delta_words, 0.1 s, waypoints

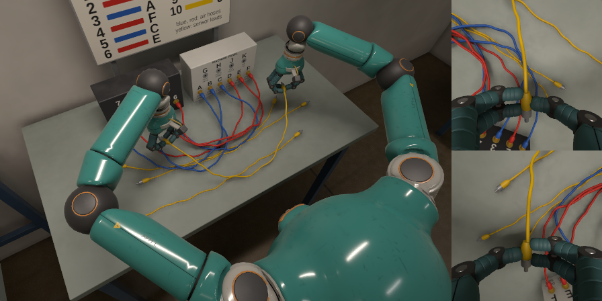R 217 712 733, 0 100 2, -98 0 -19, 7, tips 0 -13 128, 12 11 130, -12 11 130. L -155 713 502, -1 100 1, -58 0 -81, 7, tips 0 12 128, 12 -11 129, -12 -12 130. Base. Camera 850, 2 83 56, 100 -3 0

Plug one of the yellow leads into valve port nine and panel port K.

R left 21 down 4 ccw 5 close 7t500508495i500491494m500491495 L left 5 down 4 away 14 cw 5 close 7t500491495i500508496m500508496 B501500500
